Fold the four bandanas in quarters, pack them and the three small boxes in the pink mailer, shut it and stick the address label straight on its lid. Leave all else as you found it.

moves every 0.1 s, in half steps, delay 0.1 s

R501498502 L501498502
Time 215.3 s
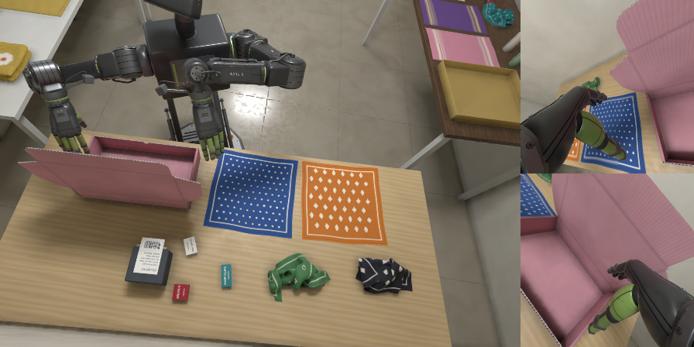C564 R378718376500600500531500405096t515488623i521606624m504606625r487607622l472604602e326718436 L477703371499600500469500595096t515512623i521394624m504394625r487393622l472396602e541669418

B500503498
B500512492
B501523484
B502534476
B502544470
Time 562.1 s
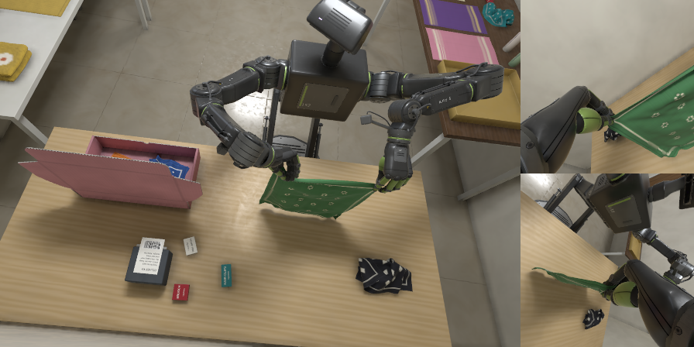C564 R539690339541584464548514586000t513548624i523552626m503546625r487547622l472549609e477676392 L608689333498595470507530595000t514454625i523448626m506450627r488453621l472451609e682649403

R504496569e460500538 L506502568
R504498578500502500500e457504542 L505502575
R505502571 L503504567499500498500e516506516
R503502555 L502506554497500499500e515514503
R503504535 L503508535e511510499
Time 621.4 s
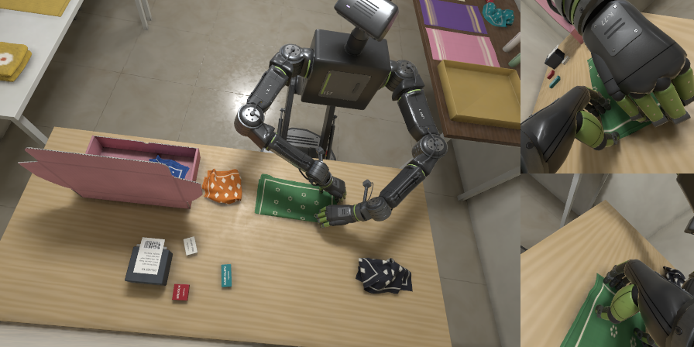C564 R601769360502600500600498493042t515518624i521574625m504575625r488574622l473576609e512705396 L597769331498600499600501492042t515483624i521426626m504425625r488426622l472424609e672708378

Ri500495500m500495500r500495500 Li500506500m500505500r500505500l500505500
Rt500505500i500495500m500495500r500495500l500495500 L501508502501500497500t500495500i500507500m500505500r500505500l500505500
Rt500505500i500495500m500496500r500495500l500495500 Lt500495500i500507499m500505500r500505500l500505500
Rt500506500i500495500m500496500r500495500l500495500 Lt500495500i500507499m500505500r500505500l500505500
Rt500506500i500495500m500496501r500495500l500495500 Lt500495500i500507500m500505500r500505500l500505500
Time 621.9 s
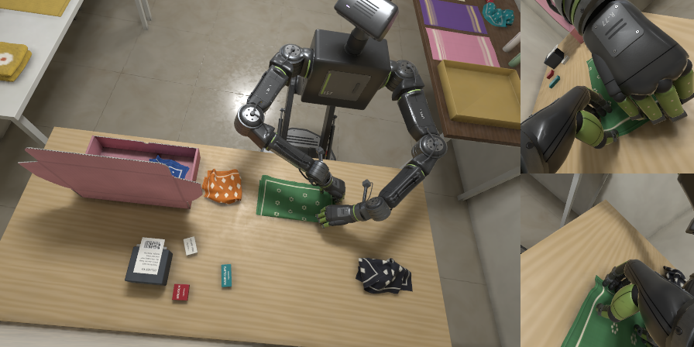C564 R600769360501600500600499492033t515520625i521568625m504568625r488568622l473570609e512705396 L597769331499600500600501492032t515479625i521432626m504431625r488432622l472430609e672708378

Rt500507500i500495500m500496501r500495500l500495500 L505510502t500494500i500505500m500505500r500505500l500505500
R499508503500500500500t501507499i500495500m500495500r500495500l500495500 Lt500494500i500505500m500505500r500505500l500505500
R499508503t501508500i500494500m500495500r500495500l500495500 Lt500494500i500506500m500505500r500505500l500505500
Rt501507500i500494500m500495500r500495500l500495500 L504508503t501493500i500506500m500505500r500505500l501505500
Rt500506500i500494500m500495500r500495500l500495500 Lt501493499i500506499m500505500r500505500l501505500
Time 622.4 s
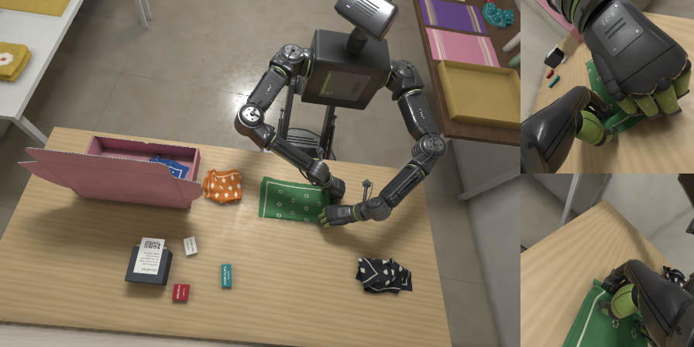C564 R600769360501600499600499492017t515528625i521560626m504561625r488559622l473561609e512705396 L597769331499600500600501493018t514473625i521441626m504440625r487441622l472439609e672708378

Rt500508499i500494499m500495500r500495500l500495500 Lt501493499i500507499m500505500r500505500l500505500
Rt500504499i500493499m500495500r500495500l500495500 Lt500493499m500505500r500505500l500505500
Ri500493499m500495500r500495500l500495500 Lt500494500i500505500m500505500r500505500l500505500
Rm500495500r500495500l500495500 Lt500494500i500506499m500505500r500505500l500505500
Ri500494499m500495500r500495500l500495500 L503510501t500494500i500506499m500505500r500505500l500505500
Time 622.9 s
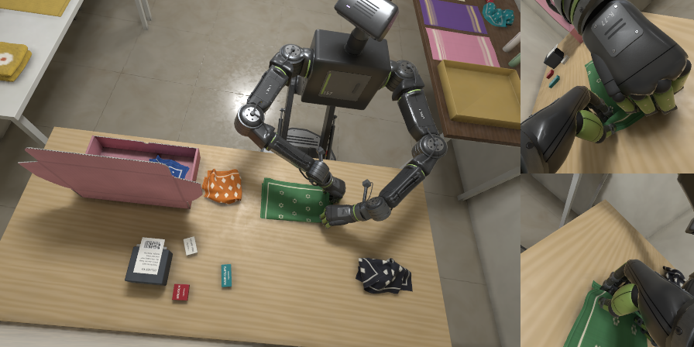C564 R601769360501600499600499492006t515532624i521552626m504553625r488551622l472554609e512705396 L597769331499600500600501493004t515467625i521447626m504447625r487449622l472447609e672708378

Rm500495500l500496500 L503510501t500492499m500505500
Rm500495500 Lt500496499i500501500m500501500
R497510504t501508498m500499499 L503510501t501490498i500504499m500502499
Rt501513497i499495498m500498498 L503508501t501485495i499507497m500503498
Rt501515497i499494498 Li499508497m500504498
